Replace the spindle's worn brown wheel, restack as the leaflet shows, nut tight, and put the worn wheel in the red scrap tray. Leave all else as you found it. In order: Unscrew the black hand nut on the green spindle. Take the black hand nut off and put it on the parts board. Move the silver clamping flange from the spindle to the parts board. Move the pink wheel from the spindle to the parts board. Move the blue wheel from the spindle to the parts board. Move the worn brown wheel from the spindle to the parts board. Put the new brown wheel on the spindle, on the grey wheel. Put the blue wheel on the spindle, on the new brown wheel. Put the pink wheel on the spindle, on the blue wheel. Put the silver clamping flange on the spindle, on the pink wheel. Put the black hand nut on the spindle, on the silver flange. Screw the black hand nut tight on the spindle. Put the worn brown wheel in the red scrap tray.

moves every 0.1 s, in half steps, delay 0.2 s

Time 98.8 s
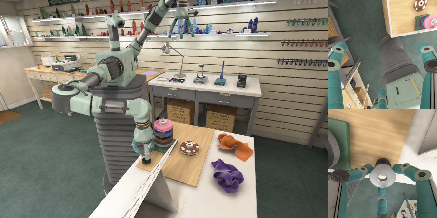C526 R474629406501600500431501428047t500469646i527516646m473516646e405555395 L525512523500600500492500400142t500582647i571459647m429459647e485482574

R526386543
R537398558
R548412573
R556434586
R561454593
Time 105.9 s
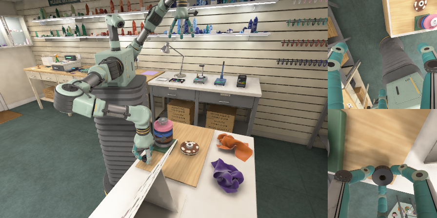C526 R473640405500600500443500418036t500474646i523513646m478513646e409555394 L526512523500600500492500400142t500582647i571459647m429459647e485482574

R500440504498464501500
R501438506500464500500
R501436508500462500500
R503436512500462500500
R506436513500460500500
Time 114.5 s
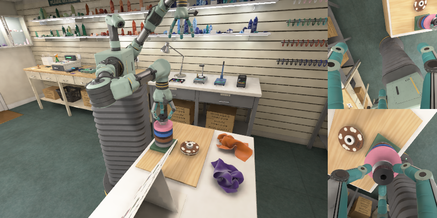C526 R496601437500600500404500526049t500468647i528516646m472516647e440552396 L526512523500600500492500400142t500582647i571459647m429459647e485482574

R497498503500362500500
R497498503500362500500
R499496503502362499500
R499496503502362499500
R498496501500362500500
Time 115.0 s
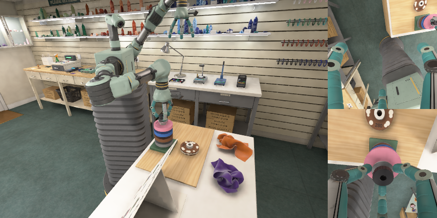C526 R495601437500600500441500419049t500468647i528516646m472516647e439550396 L526512523500600500492500400142t500582647i571459647m429459647e485482574

R496496502500360500500
R497496503500360500500
R497496503500362500500
R499498503500362500500e501488502
R499498503500362500500
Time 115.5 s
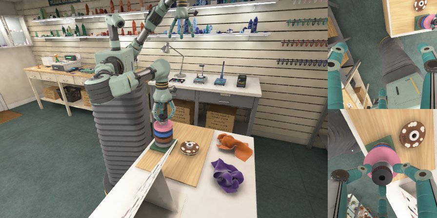C526 R495601437500600500545500411049t500468647i528516646m472516647e439548396 L526512523500600500492500400142t500582647i571459647m429459647e485482574

R499496503500370500500
R497496503500410500500
R497496503500456500500
hold
hold
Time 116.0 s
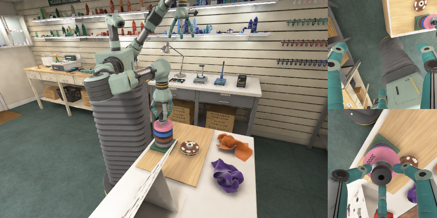C526 R495601437500600500596500473049t500468647i528516646m472516647e439547396 L526512523500600500492500400142t500582647i571459647m429459647e485482574

hold
R498498501500502500500t500506500i493496500m507496500
R498498501500504500500i490495500m509495500
R498498501500506500500t500506500m504497500
R497496503499516498500t500501500i496498500m500500499
R497496503499556498500t500505498i496498498m506496497
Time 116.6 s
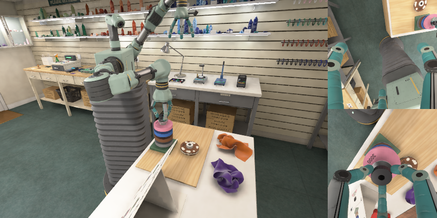C526 R496601437500600500596500472039t500471647i523513647m476514647e439547396 L526512523500600500492500400142t500582647i571459647m429459647e485482574

R497498503500598500500t500512495i488493494m515491494
R499498503500626500500t500514494i485491492m518489492
R499496503500636500500t500514495i484491492m518488492
R497496503500638500500t500515494i482490491m520487490
R497496503500638500500t500517493i480489490m522486489
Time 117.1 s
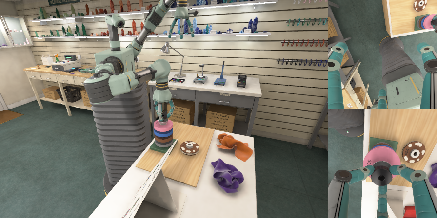C526 R496601437500600500562500422036t500473646i521512646m477514646e439548396 L526512523500600500492500400142t500582647i571459647m429459647e485482574

R497496503500638500500t500518493i479489489m523485488
R498496505499638498500t500517493
R498496505499638498500e503502503
R498496505500638500500
R498496505500636500500
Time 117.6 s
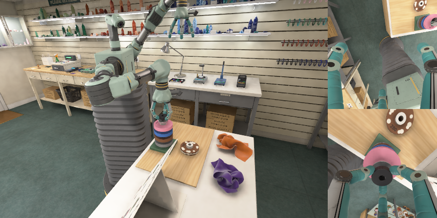C526 R495601437500600500459500409035t500474646i521513646m477515646e439550396 L526512523500600500492500400142t500582647i571459647m429459647e485482574

R500496504500636500500
R500496504500638500500
R500496504500638500500
R501496506500638500500
R501496506499638498500i477489488m521483488
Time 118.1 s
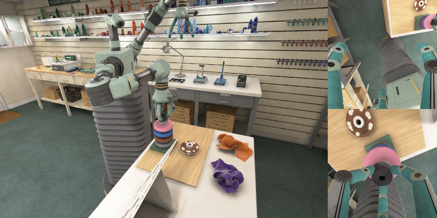C526 R495601437499600500400499504035t500474646i522512646m478515646e439551396 L525512523500600500492500400142t500582647i571459647m429459647e485482574

R500496504499638498500
R502496504500638500500
R502496504500638500500e504506500
R502496504500638500500
R502496504498636501500
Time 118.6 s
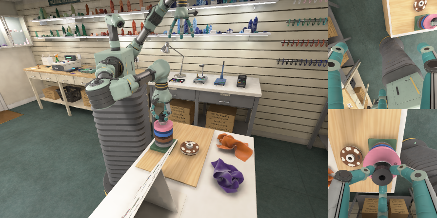C526 R495601437499600500458499591035t500474646i522512646m478514646e439553396 L525512523500600500492500400142t500582647i571459647m429459647e485482574

R502496504500636500500
R502496504500638500500
R501496502499638498500i477491488
R501498502499638498500
R501498502500630500500e503506501
